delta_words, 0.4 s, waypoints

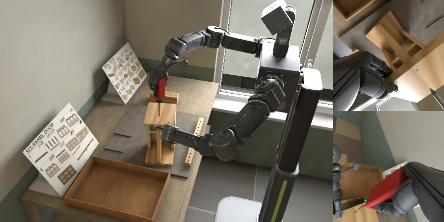R -19 819 1316, 0 100 -7, -83 -4 -56, 36, tips 7 15 103, 15 62 105, 4 66 105, -12 57 102, -24 60 92. L 28 1029 1303, 8 0 100, 0 -100 0, 9, tips 13 -27 104, 20 -49 106, 6 -49 105, -9 -36 47, -18 -35 42. Base. Camera 2134, 1 58 81, 100 -2 0

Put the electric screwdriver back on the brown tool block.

R up 5 near 1 close 15t508547476i502471489m500482495r502499500l500500500 L right 0 tipaway 0 open 4t500502500i500498500m501499500r500500500l501500500 B500500500
